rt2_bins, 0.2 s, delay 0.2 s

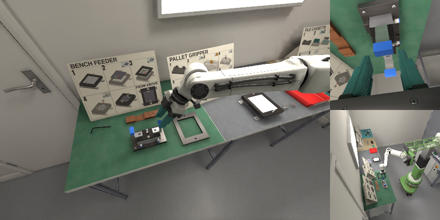R 796 72 143, 5 54 -84, -100 8 -1, 42. Base. Head -22 50. Camera 513 167 568, 59 -23 -77, -37 -93 0

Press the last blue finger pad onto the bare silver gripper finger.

0 112 107 149 108 130 128 20 128 128 128 128 128
